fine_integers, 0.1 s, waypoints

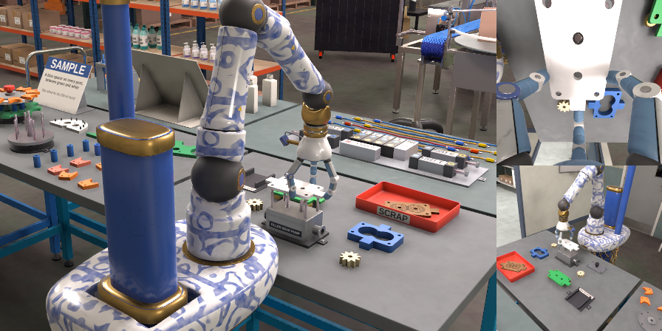R 405 -18 138, 0 0 -100, 88 -48 0, 82, tips 0 -55 146, 43 25 146, -38 21 146. Base. Camera -877 -813 784, 73 57 -36, 62 -79 1
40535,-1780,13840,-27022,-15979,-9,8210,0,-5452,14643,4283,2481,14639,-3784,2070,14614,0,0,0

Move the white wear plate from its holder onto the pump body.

40535,-1780,12840,-27063,-15929,-23,6756,0,-3802,14495,2290,918,14234,-2103,1102,14214,78,-84,-1
